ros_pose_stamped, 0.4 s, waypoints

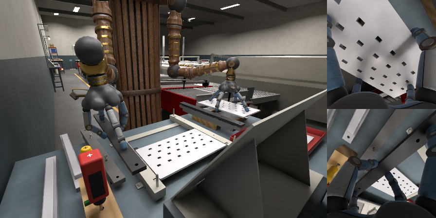R 602 -296 151, -2 11 -99, -18 98 11, 34, tips 0 -26 178, 134 0 166, 0 27 178, -134 0 167. L 401 478 84, 0 0 -100, 18 -98 0, 190, tips 0 105 180, 141 0 161, 0 -104 180, -141 0 161. Base. Camera 1144 -321 420, -86 38 -33, 40 92 0
right_pose: {position: {x: 0.6023, y: -0.2956, z: 0.1515}, orientation: {x: 0.090, y: -0.995, z: -0.054, w: 0.004}}
right_gripper: {position: 0.0337}
right_thumb: {thumb_x: 0.0000, thumb_y: -0.0263, thumb_z: 0.1782}
right_index: {index_x: 0.1344, index_y: 0.0002, index_z: 0.1661}
right_middle: {middle_x: -0.0001, middle_y: 0.0270, middle_z: 0.1779}
right_ring: {ring_x: -0.1339, ring_y: 0.0003, ring_z: 0.1666}
left_pose: {position: {x: 0.4015, y: 0.4783, z: 0.0836}, orientation: {x: 0.996, y: 0.091, z: 0.002, w: 0.000}}
left_gripper: {position: 0.1896}
left_thumb: {thumb_x: 0.0000, thumb_y: 0.1047, thumb_z: 0.1796}
left_index: {index_x: 0.1413, index_y: 0.0001, index_z: 0.1610}
left_middle: {middle_x: 0.0002, middle_y: -0.1044, middle_z: 0.1797}
left_ring: {ring_x: -0.1414, ring_y: -0.0003, ring_z: 0.1610}
base: {forward: 0.0000, left: 0.0000, turn_left: 0.000}

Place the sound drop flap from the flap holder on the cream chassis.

right_pose: {position: {x: 0.6025, y: -0.2956, z: 0.1519}, orientation: {x: 0.090, y: -0.995, z: -0.054, w: 0.003}}
right_gripper: {position: 0.0187}
right_thumb: {thumb_x: 0.0000, thumb_y: -0.0036, thumb_z: 0.1649}
right_index: {index_x: 0.1270, index_y: 0.0004, index_z: 0.1707}
right_middle: {middle_x: -0.0005, middle_y: -0.0044, middle_z: 0.1584}
right_ring: {ring_x: -0.1263, ring_y: 0.0002, ring_z: 0.1714}
left_pose: {position: {x: 0.4043, y: 0.4349, z: 0.1179}, orientation: {x: 1.000, y: 0.028, z: -0.001, w: 0.000}}
left_gripper: {position: 0.1748}
left_thumb: {thumb_x: 0.0000, thumb_y: 0.0771, thumb_z: 0.1841}
left_index: {index_x: 0.1344, index_y: 0.0000, index_z: 0.1662}
left_middle: {middle_x: 0.0002, middle_y: -0.0608, middle_z: 0.1847}
left_ring: {ring_x: -0.1343, ring_y: -0.0004, ring_z: 0.1664}
